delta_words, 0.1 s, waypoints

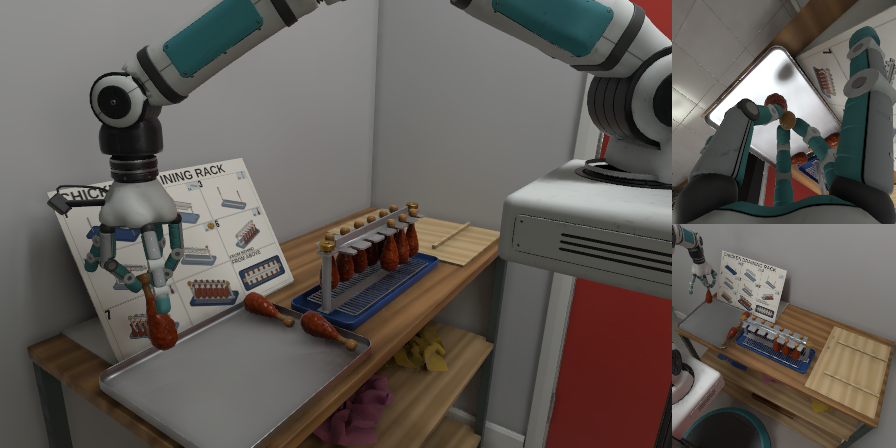R -270 291 635, -1 100 0, 63 1 77, 15, tips 0 -16 146, 99 -32 140, 10 14 147, -8 10 146, -94 -31 143. Base. Camera 1234, 1 30 95, 100 -2 0

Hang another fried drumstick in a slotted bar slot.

R right 55 up 6 away 17 tipaway 0 close 15t500505498i498501502m497496498r502498498l500500500 B500499500
